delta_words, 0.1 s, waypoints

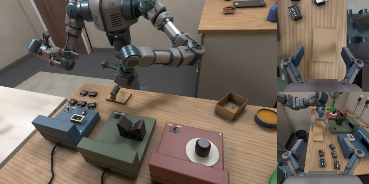R -361 325 678, 87 22 -44, -43 -12 -90, 96. L -156 470 593, -41 89 20, 42 -1 91, 96. Camera 515, -8 63 77, 99 13 0

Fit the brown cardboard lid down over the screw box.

R right 0 tipaway 0 L left 8 down 27 away 10 cw 1 close 5
